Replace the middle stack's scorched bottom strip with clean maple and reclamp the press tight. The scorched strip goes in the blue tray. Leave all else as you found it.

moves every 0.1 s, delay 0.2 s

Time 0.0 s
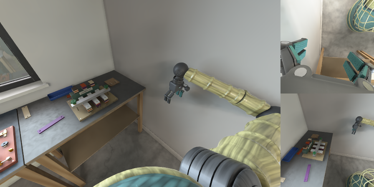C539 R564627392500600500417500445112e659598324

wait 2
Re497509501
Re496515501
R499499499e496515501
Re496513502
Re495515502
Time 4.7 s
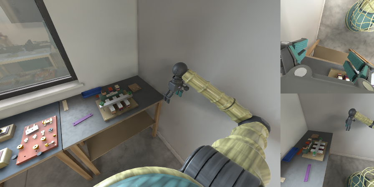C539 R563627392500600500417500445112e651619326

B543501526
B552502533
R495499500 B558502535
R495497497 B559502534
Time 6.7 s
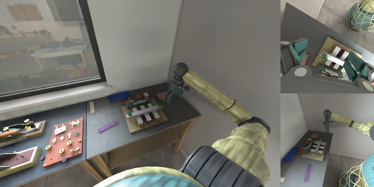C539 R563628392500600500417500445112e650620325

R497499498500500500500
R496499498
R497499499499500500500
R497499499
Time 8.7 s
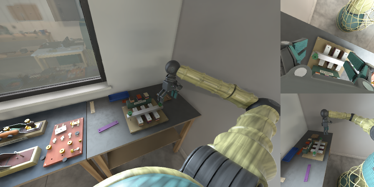C539 R551624386499599486412493454112e652593335

R486497489494506498500
R486497489493506498500
R485497489493507498500
R485496488494508498500
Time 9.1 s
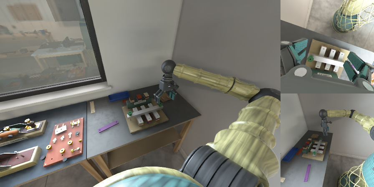C539 R545623382500598479408492462112e651580340

R486497487494508497500
R486497486493509497500
R485497486492510496500
R485497486492511496500e485465509
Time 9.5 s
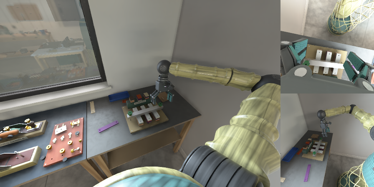C539 R539622377501595469404493473112e647565344

R484497487493511495500e484463509
R484497486493512495500e481465509
R484498486493512494500e481465508
R485498487493513494500e480466507
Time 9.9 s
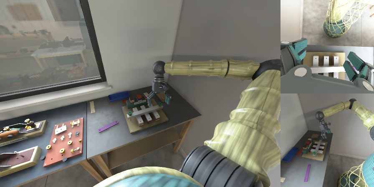C539 R533621371502591459401497489112e640550348

R485498487493514493500e478466507
R484498487493515492500e476466507
R484499488494515491500e473466507
R483499489494516491500e472466506
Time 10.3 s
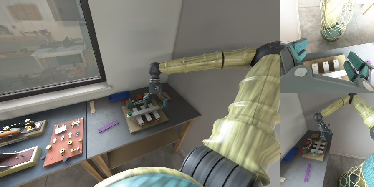C539 R526621366502586449401507508112e631535352

R483499489494516491500e471468505
R483500490495517490500e469470505
R483501491496517490500e468470504
R483502492496518490500e466470503
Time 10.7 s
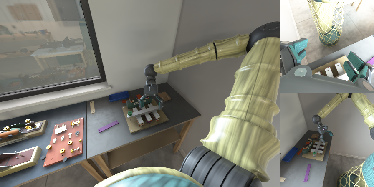C539 R519620361501581441407522529112e618520355

R483503494496518489500e465471502
R484503495497518488500e463474502
R484504496497518488500e463475501
R484505497498519489500e462476500
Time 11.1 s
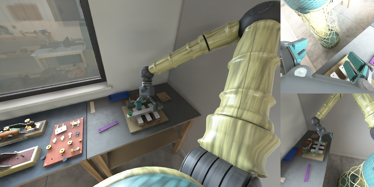C539 R512621358497577436423539550112e603507356

R484506498499519488500e461477499
R484506499500519488500e461478498
R484508501500519488500e460480497
R485509502500519488500e459482497
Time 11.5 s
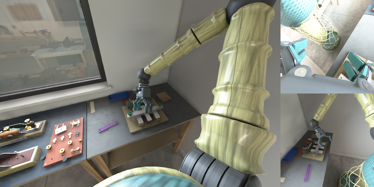C539 R505624356493576435448553567112e586496356

R486509504501519488500e459483496
R487509505502519488500e460484494
R488510505502519488500e460486494
R488510506503519488500e460488493
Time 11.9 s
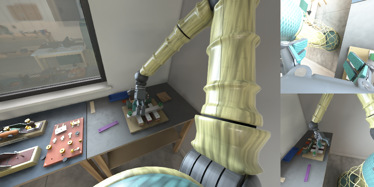C539 R498628357490578438479560578112e569488355

R489510508504519489500e460489492
R490511509504518489500e460490492
R491510509504517490500e460492491
R491510510505517490500e462493490
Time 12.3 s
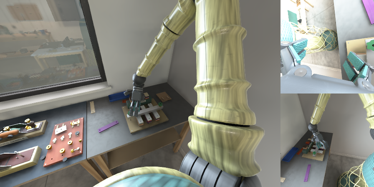C539 R493632360487582444512557581112e551483352

R492510511505517490500e463494490
R494509511505517491500e463496490
R494509511506516491500
R495509512506516491500
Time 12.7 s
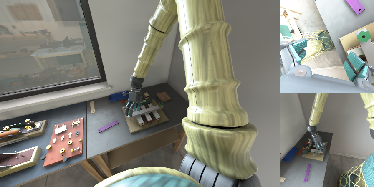C539 R490637365487587453541548577112e534480349

R495508512506515492500e468499489
R496507512506514493500e468499488
R497506512507514493500e469500488
R497506512507514494500e471501488
